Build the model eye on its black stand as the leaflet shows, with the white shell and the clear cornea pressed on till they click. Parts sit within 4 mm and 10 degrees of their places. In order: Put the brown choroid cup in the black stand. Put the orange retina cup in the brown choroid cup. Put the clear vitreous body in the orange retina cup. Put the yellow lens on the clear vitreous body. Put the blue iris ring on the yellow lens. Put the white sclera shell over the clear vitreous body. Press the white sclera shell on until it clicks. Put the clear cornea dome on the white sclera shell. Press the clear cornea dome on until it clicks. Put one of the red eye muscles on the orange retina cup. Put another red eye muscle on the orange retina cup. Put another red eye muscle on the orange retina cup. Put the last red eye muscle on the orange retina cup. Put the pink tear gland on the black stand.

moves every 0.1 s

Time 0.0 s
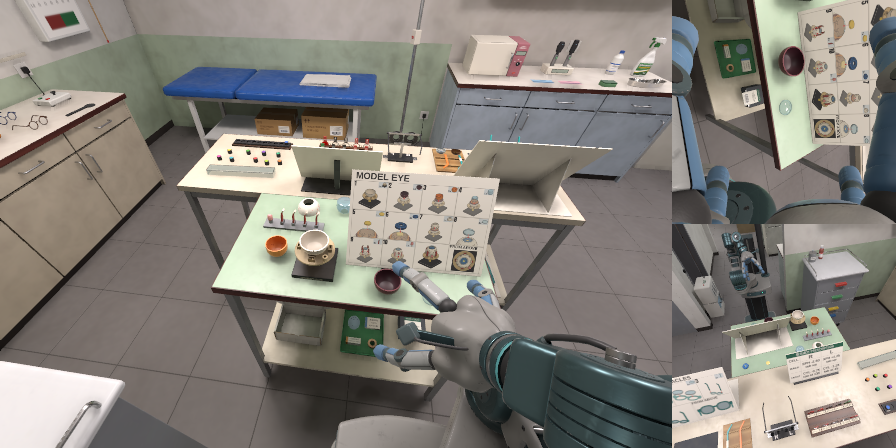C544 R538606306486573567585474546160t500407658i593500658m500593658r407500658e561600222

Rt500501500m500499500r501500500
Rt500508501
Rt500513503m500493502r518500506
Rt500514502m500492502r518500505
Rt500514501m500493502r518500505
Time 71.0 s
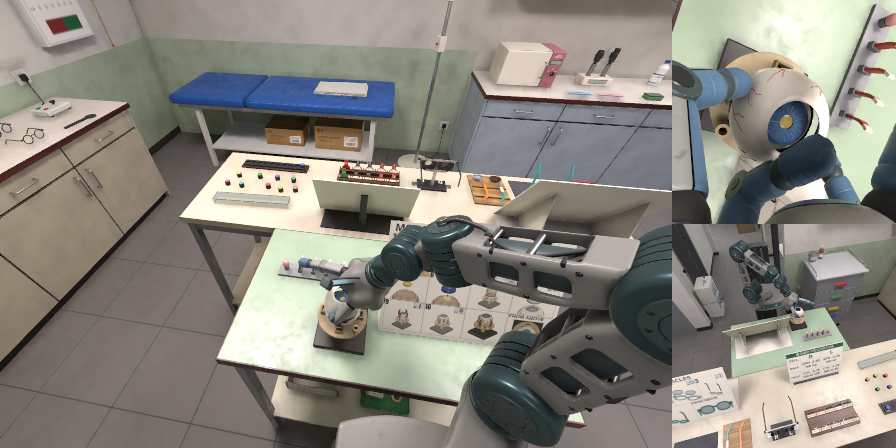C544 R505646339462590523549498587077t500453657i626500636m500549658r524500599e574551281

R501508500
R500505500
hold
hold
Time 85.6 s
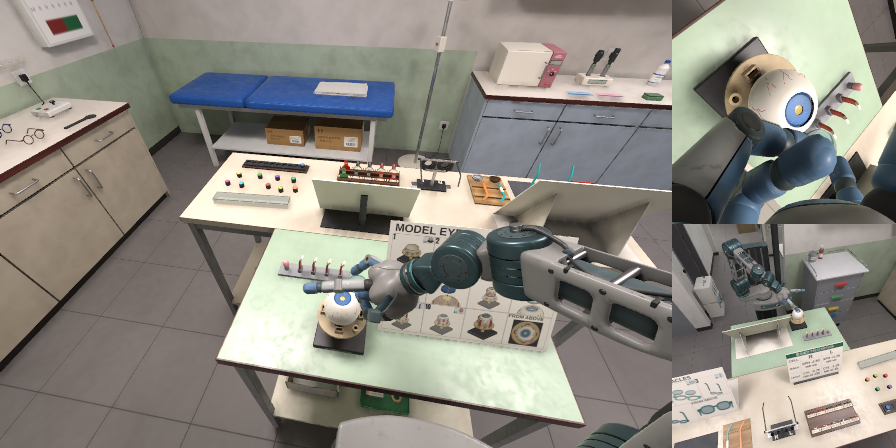C544 R512636331446582521502477597038t500517639i626500636m500573657r524500599e582551265

R491508499
R483516497
R481521497
R484520498
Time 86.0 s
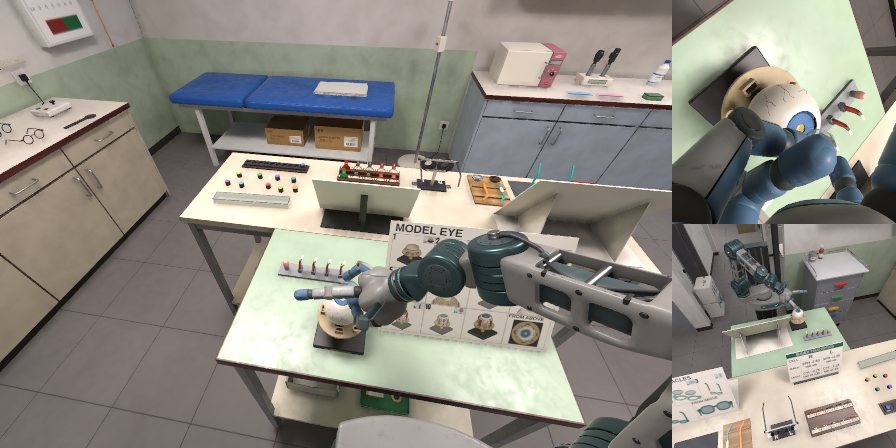C544 R507642330446582521502477597038t500517639i626500636m500573657r524500599e580552268

R491517498
R497513499
hold
hold
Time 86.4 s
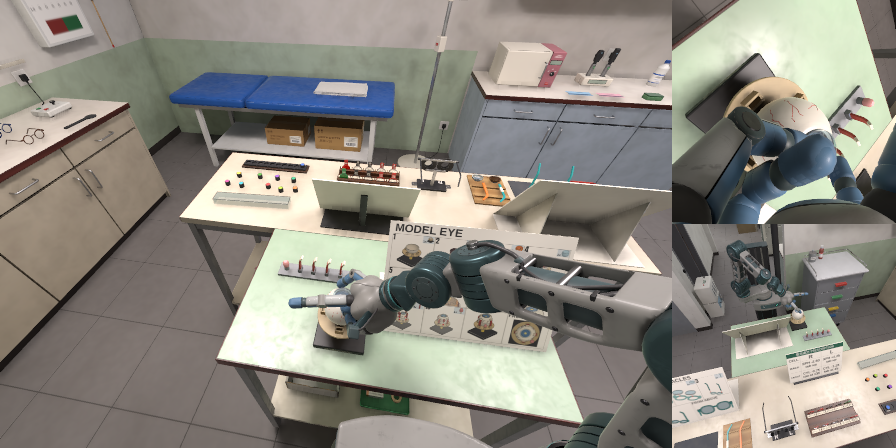C544 R504647330446582521502477597037t500517639i626500636m500573657r524500599e577553272

R501500501
hold
Rt500496501m500503500
Rm500504500
Rt500496501m500505500
R500501500t500495502
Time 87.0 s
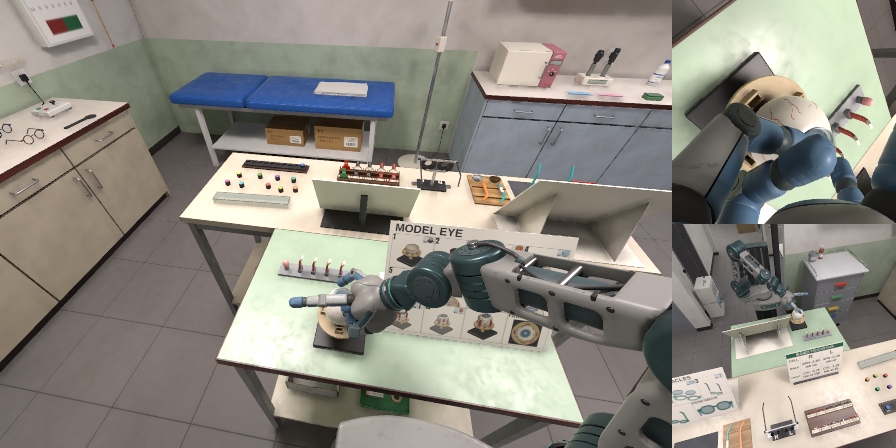C544 R504647330446582521502477597043t500514639i626500636m500576657r524500599e577553272

Rm500503500
Rt500497504
Rt500502502
Rt500504500
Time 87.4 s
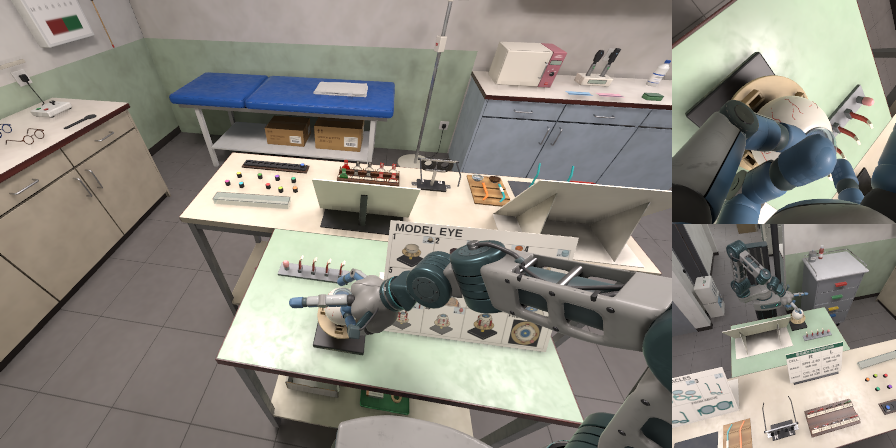C544 R504647330446582521502477597048t500512641i626500636m500579657r524500599e577553272

Rt500504500
Rt500505498
Rt500504497
Rt500503496
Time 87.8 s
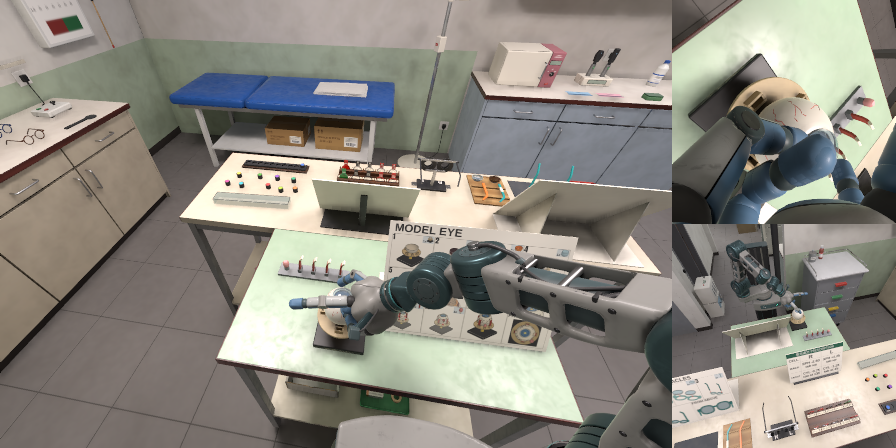C544 R504647329446582521502477597045t500515642i626500636m500579657r524500599e577553272

Rt500501497
R500499503
R499491501t500500499
R499484502
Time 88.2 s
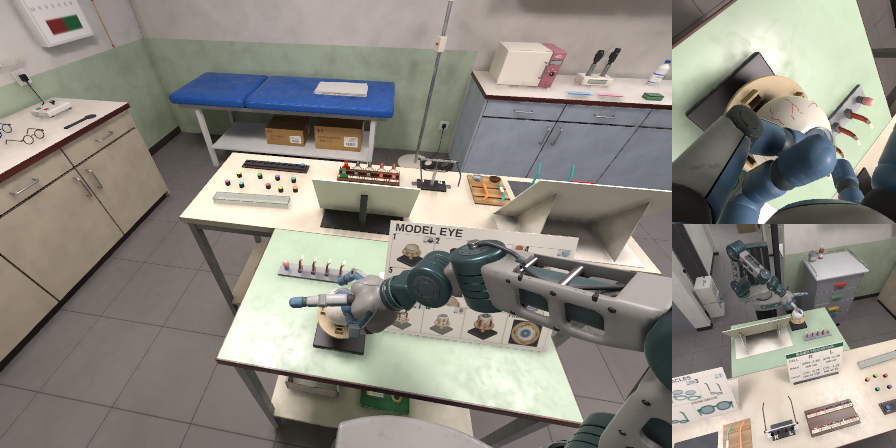C544 R504646330446582521502477597044t500516639i626500636m500579657r524500599e577553271

R498484510
R497488517m500501500
R497495518
R498500514m500501500
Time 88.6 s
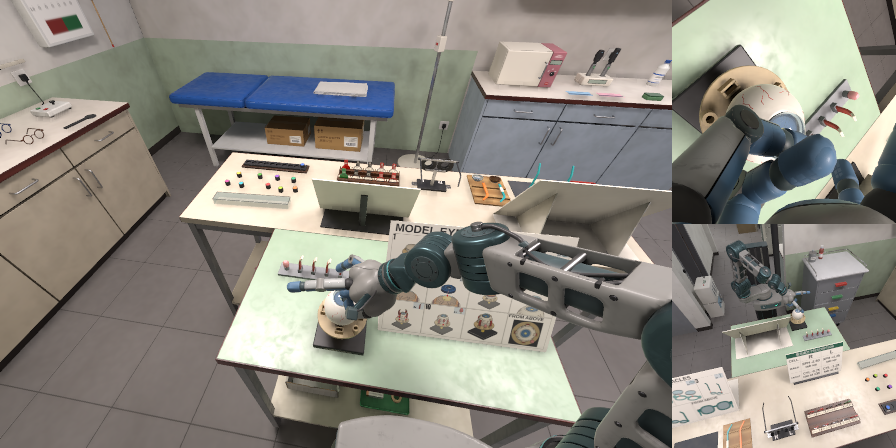C544 R503641335446582520502477597044t500516638i626500636m500580657r524500599e577553273

R499504507m500501500
R499508503
R500510501
R501511500e496504501
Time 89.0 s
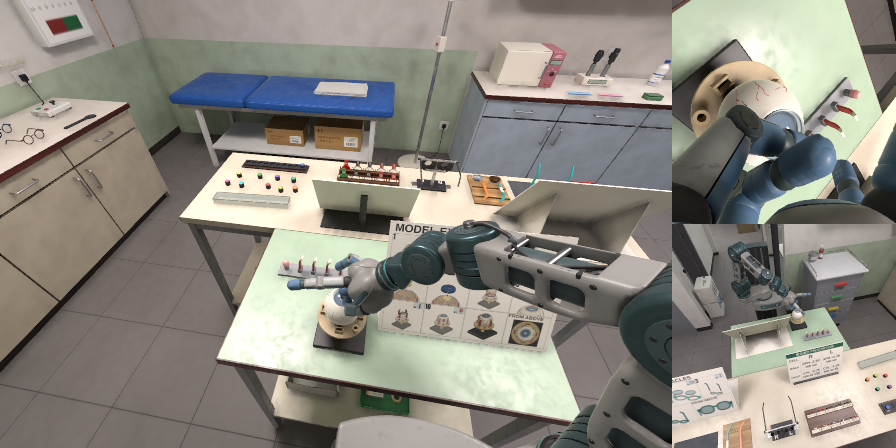C544 R503644337446582521502477597045t500517637i626500636m500580657r524500599e576553276

R501511500
R501512500
R501513500
R502512501t500497504
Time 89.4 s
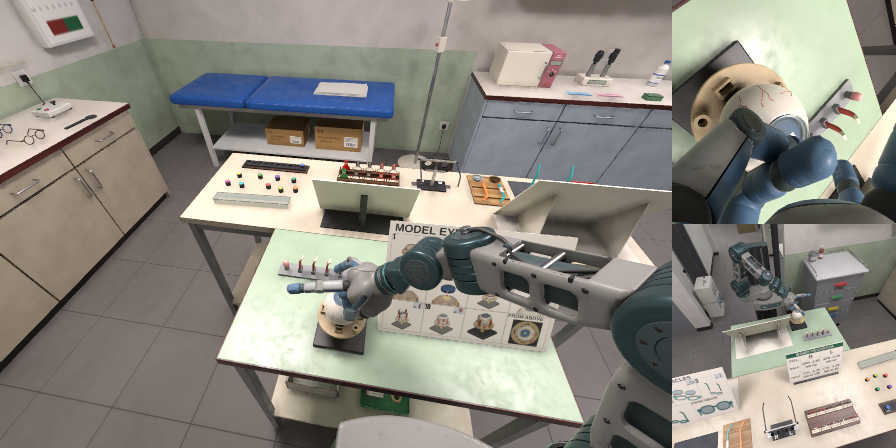C544 R502646337445581522502475597040t500521631i626500636m500581657r524500597e575554277

Rr500500501
hold
R503509502
R503507502
R503503502
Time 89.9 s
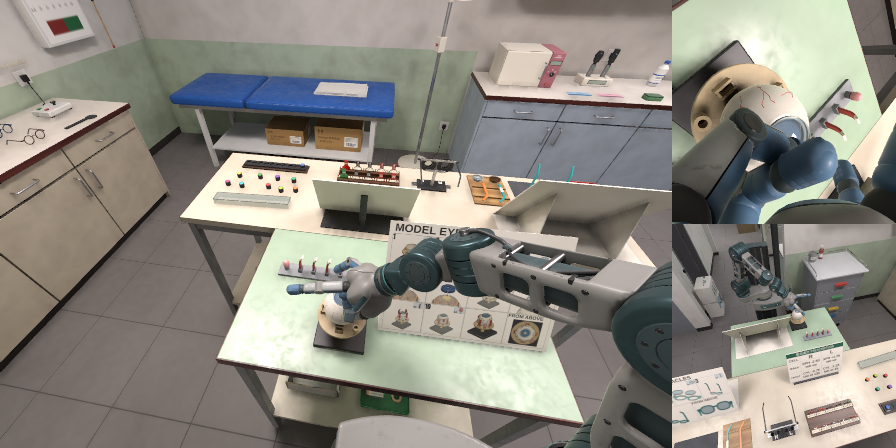C544 R502646337446581522502475597040t500522630i626500636m500581657r524500596e575554276

R503498502t500498503
R503496502t500498502
R502492501
R500480500
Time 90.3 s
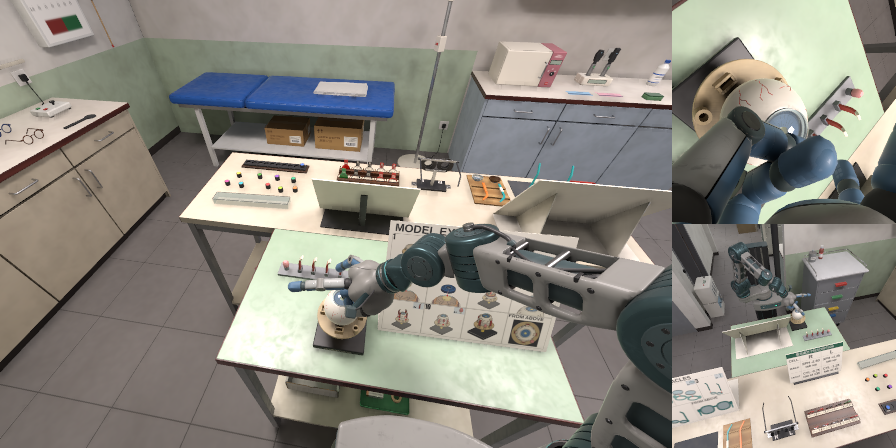C544 R503644337446582521502477597042t500519634i626500636m500581657r524500597e576554275

R499471500
R499478500
hold
hold
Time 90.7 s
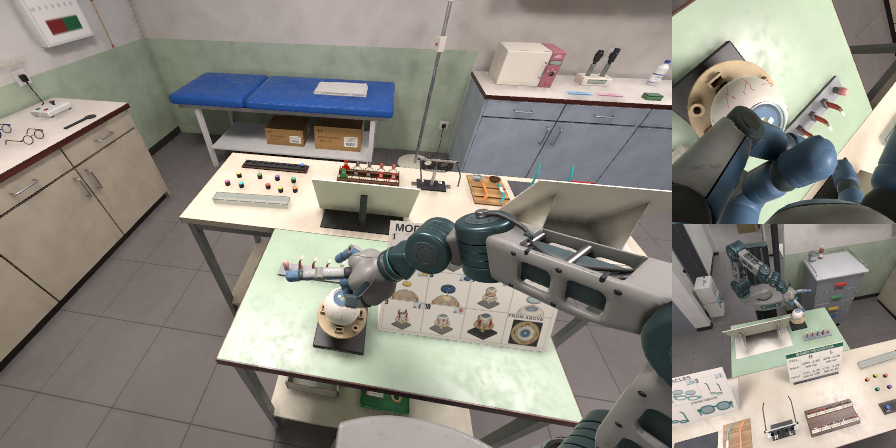C544 R503635337446582521502477597042t500519634i626500636m500581657r524500598e578553273

R501500500
R500499501
R496497507499501498500
R491496515498502496500
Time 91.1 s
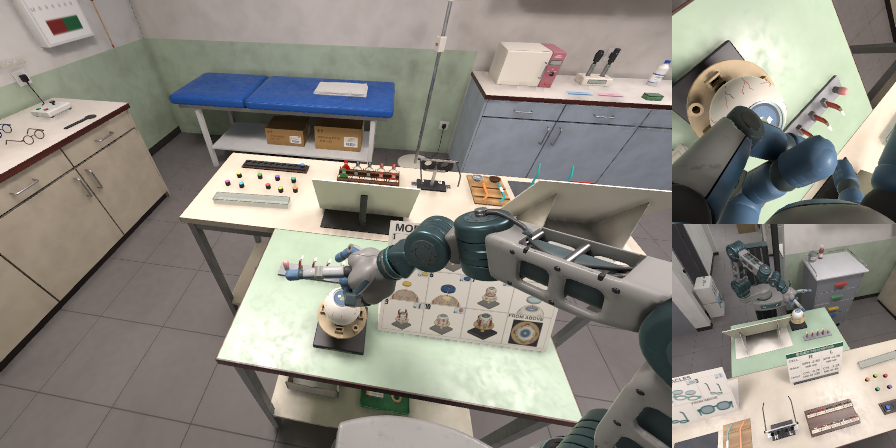C544 R503635338446582521502477597042t500519634i626500636m500581657r524500598e577553274

R484501527496504493500
R479507536495505490500
R476512542494505488500
R475514543494505488500
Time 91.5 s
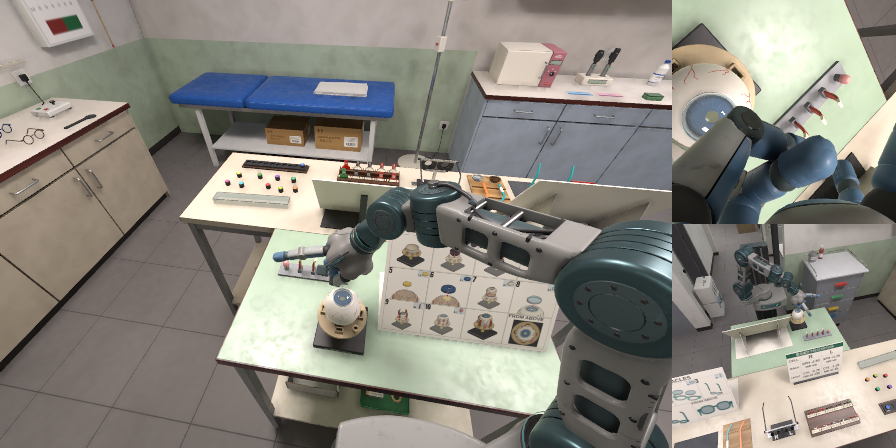C544 R495637352459590517506484599042t500519634i626500636m500581657r524500598e567557290

R475515542494505489500
R475517542494505489500
R476519542494505489500
R476520541494505489500e456530547
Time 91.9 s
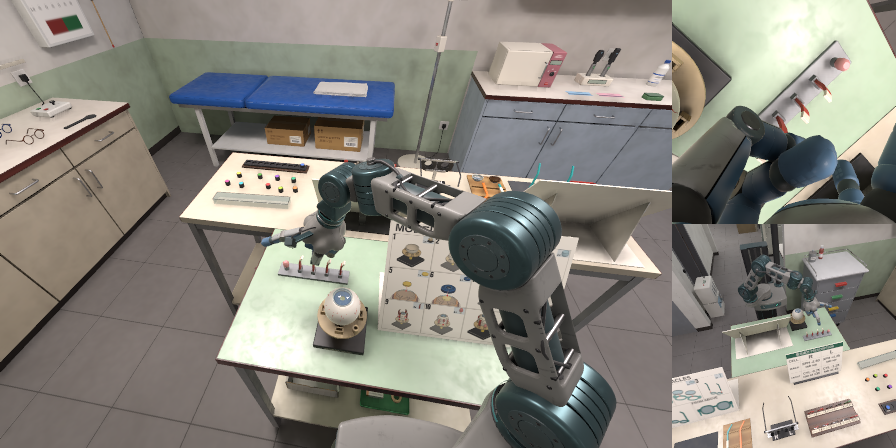C544 R486644370476597510511493599042t500519634i626500636m500581657r524500598e549566312

R478521538494504490500
R480521534495503491500
R485519526497502494500
R490515515498501497500
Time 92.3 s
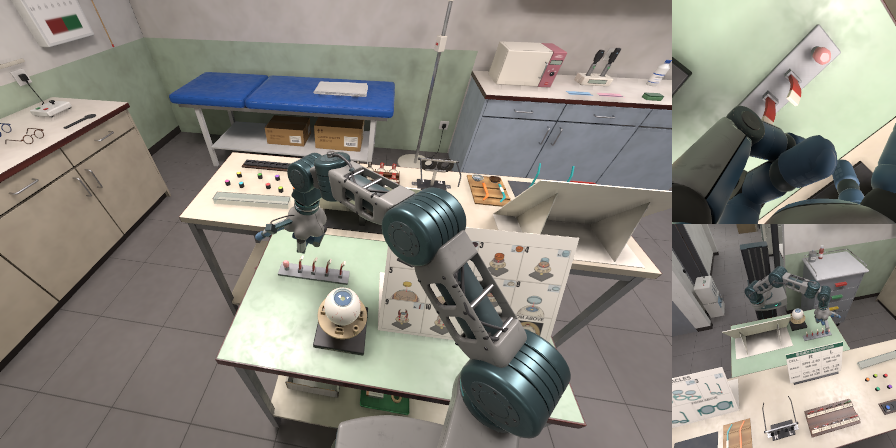C544 R478653384489599502515500599042t500519634i626500636m500581657r524500598e533578329

R497508506500501499500
hold
R500500500
hold
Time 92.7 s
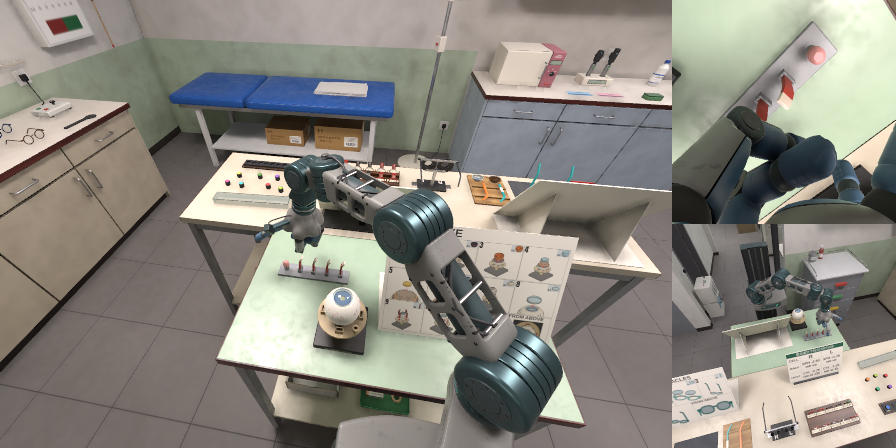C544 R477655386490599502516500599042t500519634i626500636m500581657r524500598e531579331

Rt500497505m500491501
Rt500479519m500482503
Rt500480515m500482502
Rt500482510m500482501
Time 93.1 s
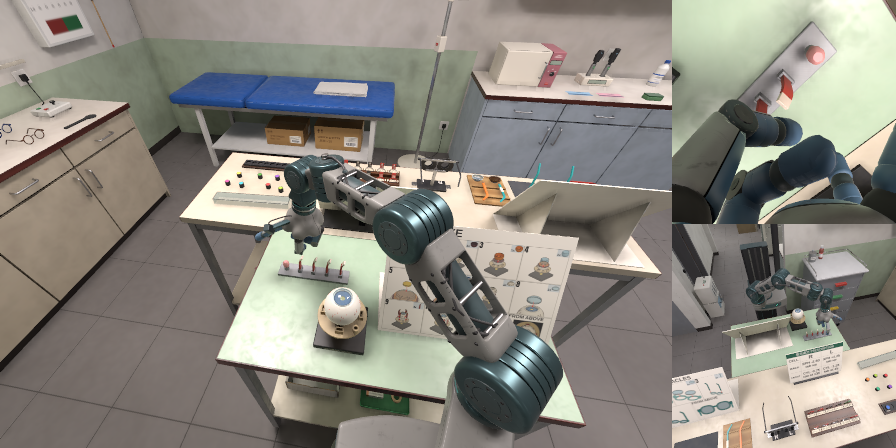C544 R477655386490599502516500599044t500503649i626500636m500566660r524500598e531579331

Rt500483506m500484500
Rt500481507m500486501
Rt500484505m500487500
Rm500488500
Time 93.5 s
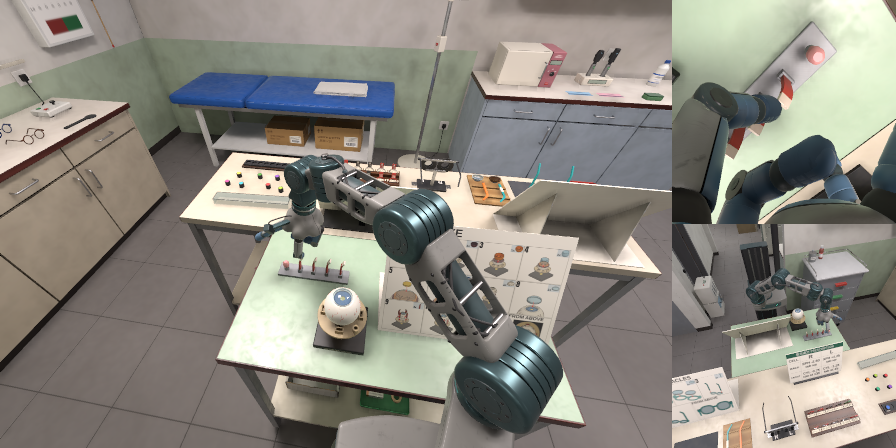C544 R477655386490599502516500599048t500481657i626500636m500549660r524500598e531579331

Rm500487500
Rm500488499
Rm500488499
Rm500487498
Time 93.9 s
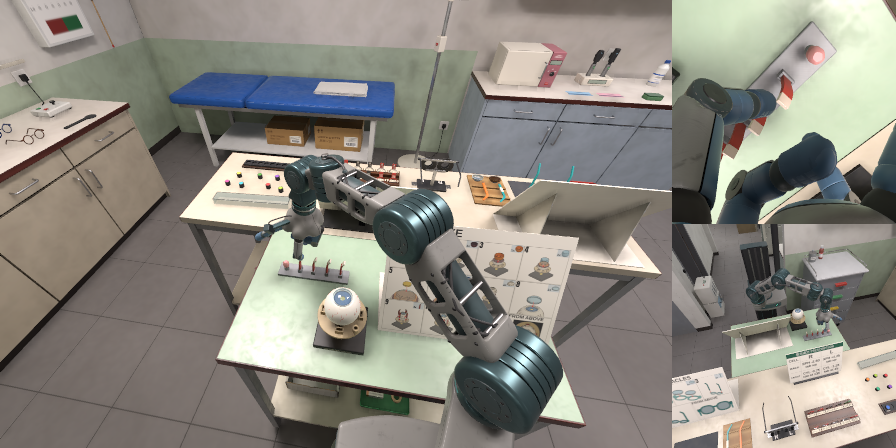C544 R477655386490599502516500599037t500478657i626500636m500534660r524500598e531579331

Rm500488498
R500502500
R499510500500501500500
R497518500500502500500
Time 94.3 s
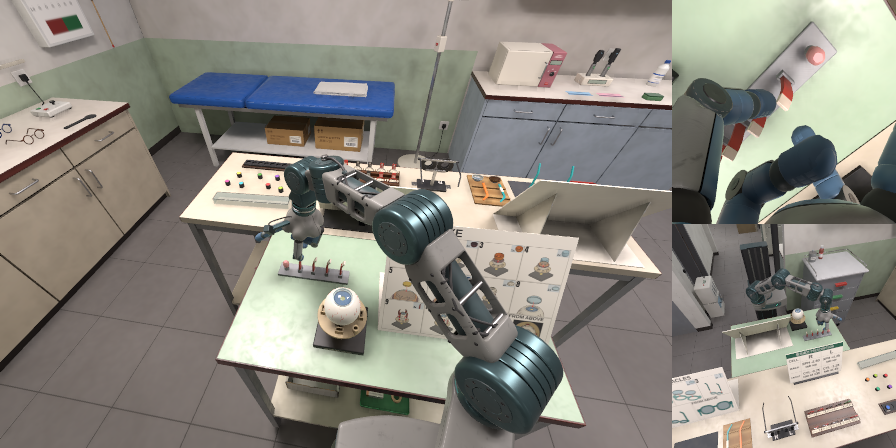C544 R477656386489599502516500599026t500478657i626500636m500523658r524500598e531580331

R498519500500502500500
R499515500500501500500
R500508500
hold
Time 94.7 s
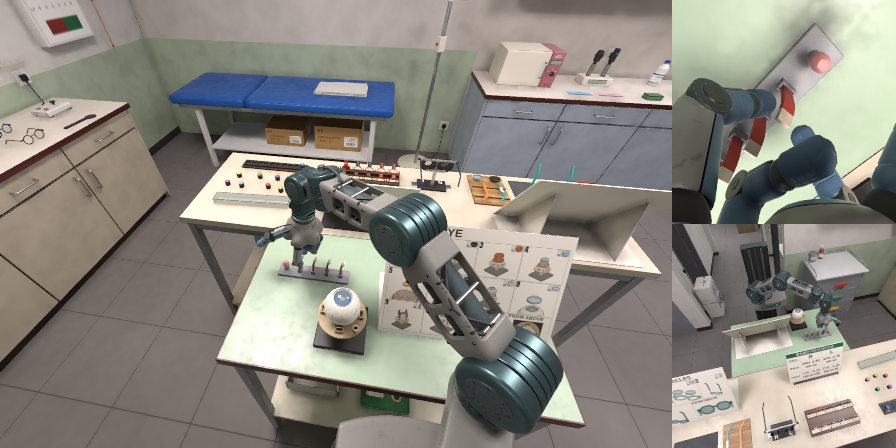C544 R476663386490599502518500598025t500478657i626500636m500522658r524500598e529582332

hold
hold
Rt500508500m500495500
hold
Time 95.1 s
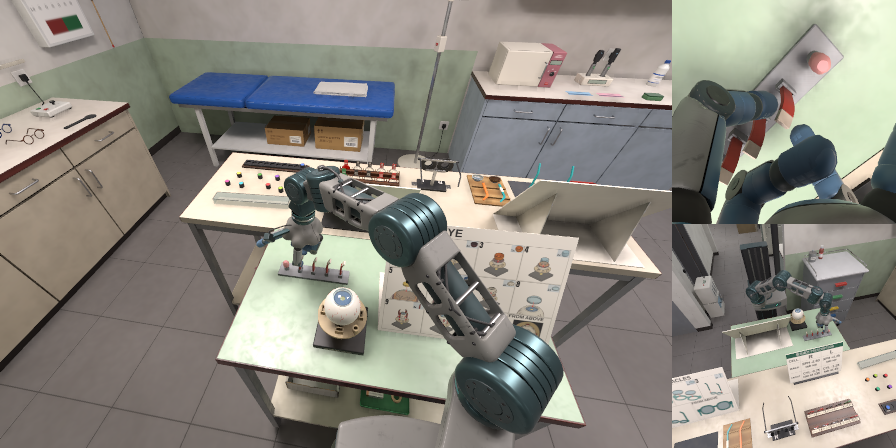C544 R476663386490599502518500598019t500482658i626500636m500520658r524500598e529582332

Rt500507500m500495500
Rm500495500
Rt500501500
Rm500494499
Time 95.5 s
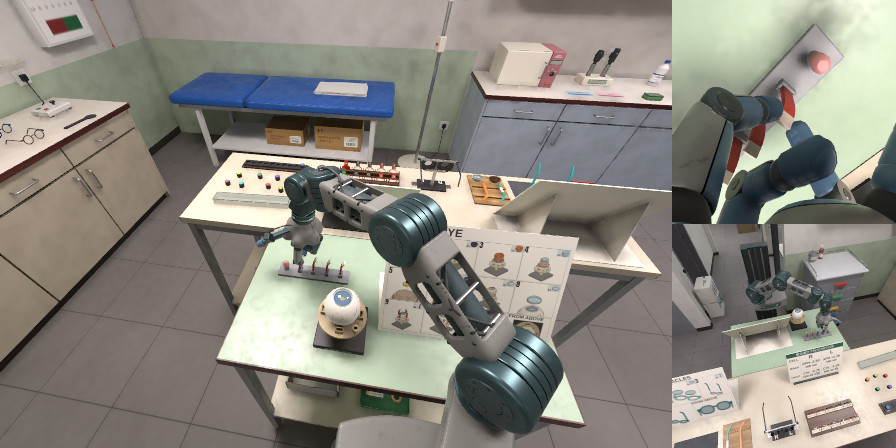C544 R476663386490599502518500598012t500485658i626500636m500516658r524500598e529582332

Rt500502499m500493499
Rt500503499m500493498
Rt500504498m500492497
Rt500505497m500493496
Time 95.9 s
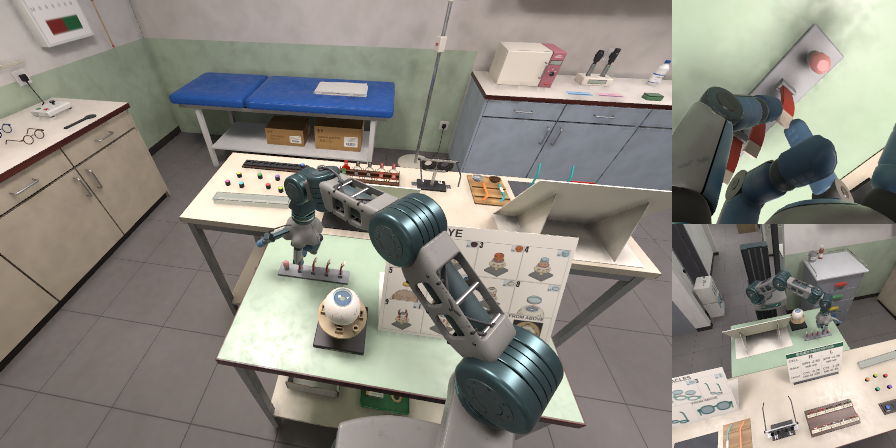C544 R476663386490599502518500598010t500485658i626500636m500514659r524500598e529582332

Rt500507497m500495497
hold
R501499500
R501494499
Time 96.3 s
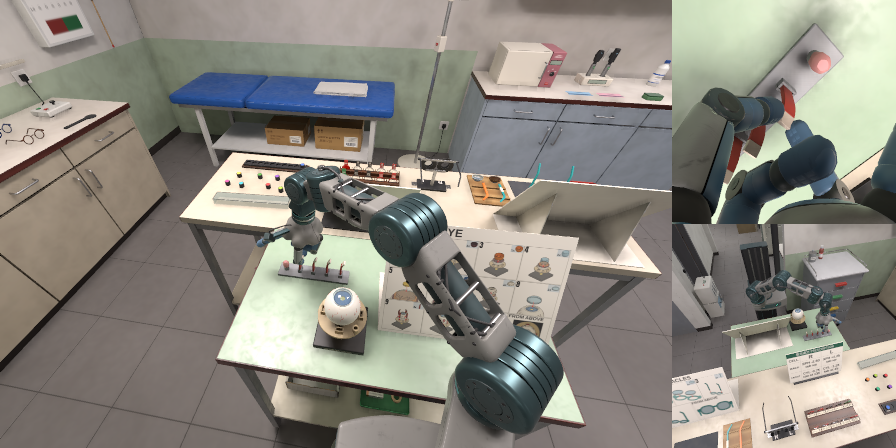C544 R476663386490599502518500598010t500487657i626500636m500516659r524500598e529582332

R501487499
R502481496
R504477491500500499500
R508474478e511484483
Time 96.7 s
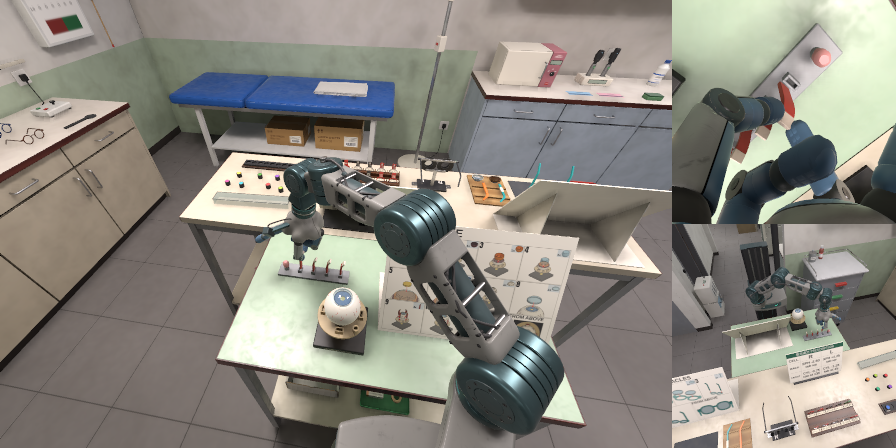C544 R477655383490600502518500598010t500487657i626500636m500516659r524500598e531578330

R512473466499500498500e516480475
R516475458499499497500e519478469
R516477455499499497500
R517480453499500497500
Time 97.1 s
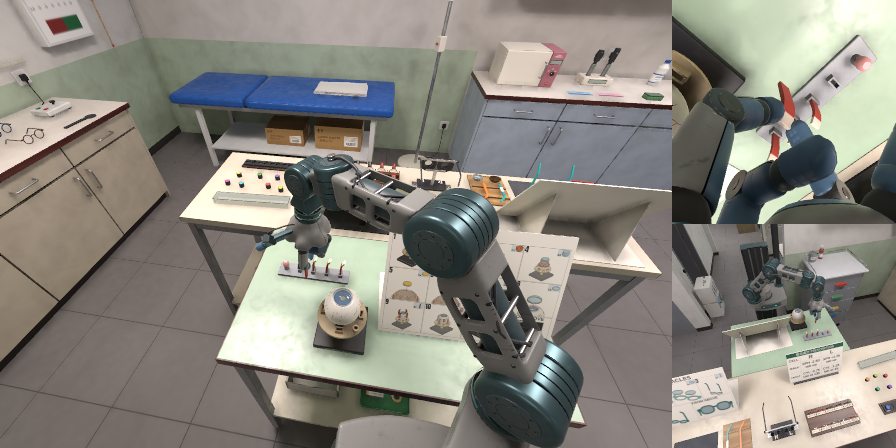C544 R484644365493600502517499598010t500487657i626500636m500516659r524500598e539569317

R517483452499500497500
R517486453499499497500
R516489456499499497500
R514496467499500497500
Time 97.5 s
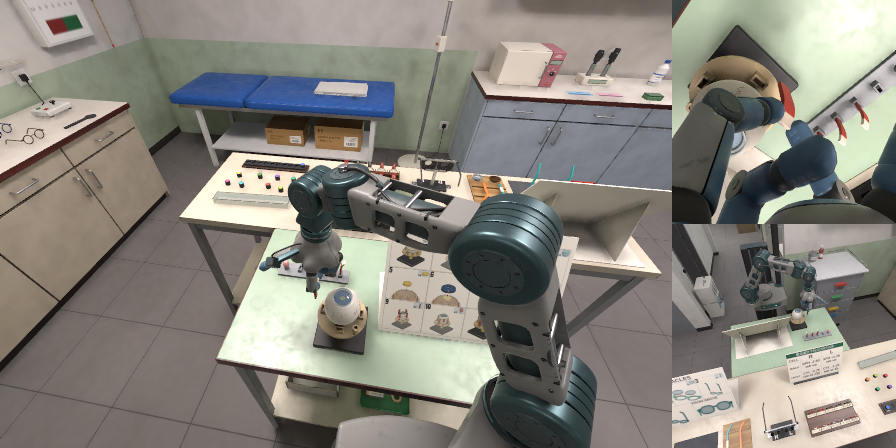C544 R490639346497600502517499599010t500487657i626500636m500516659r524500598e548560303

R510502479
R504504490
hold
hold
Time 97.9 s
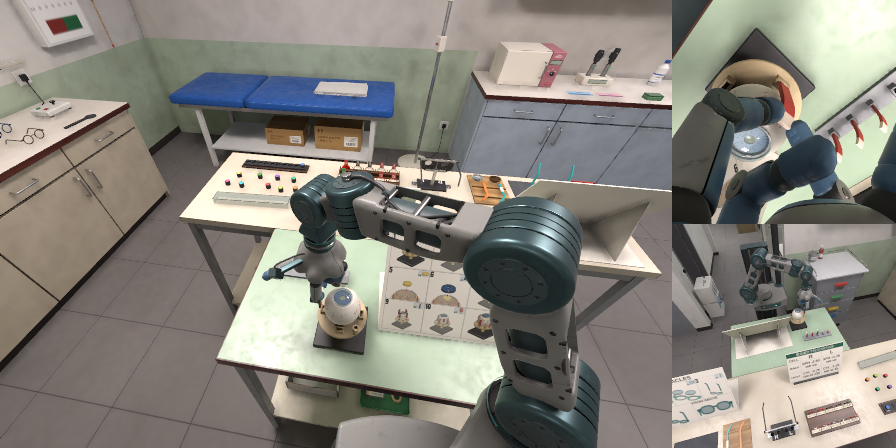C544 R492640342498600501517499599010t500487657i626500636m500516659r524500598e550559299

R500500500
hold
R502501499502499499500
R503503498504499499500
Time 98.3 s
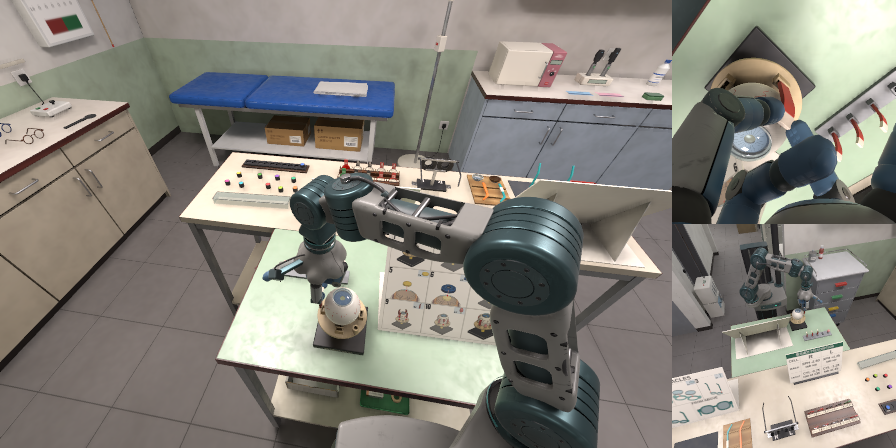C544 R493640342499600503516497599010t500487657i626500636m500516659r524500598e550559299

R504504497505499499500
R504504498504500500500
R502505499502500500500
R500506500501500500500
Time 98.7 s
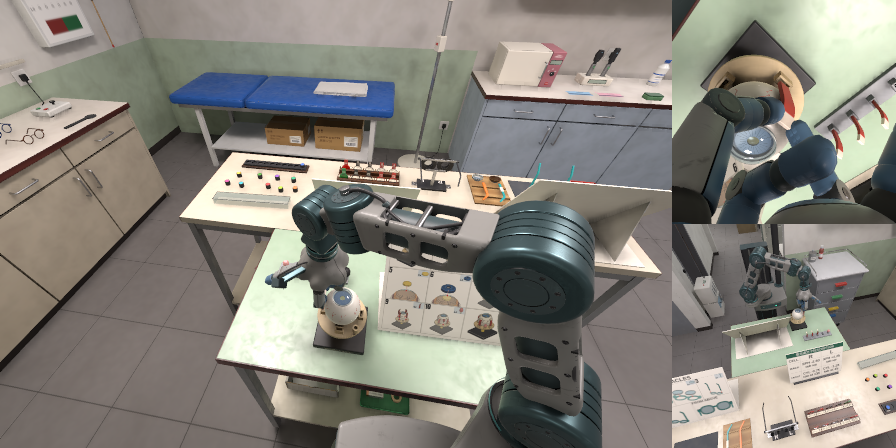C544 R494642342499600507516493598010t500487657i626500636m500516659r524500598e551558297

R500506500
R500505500501500500500
R501505500
R501506500
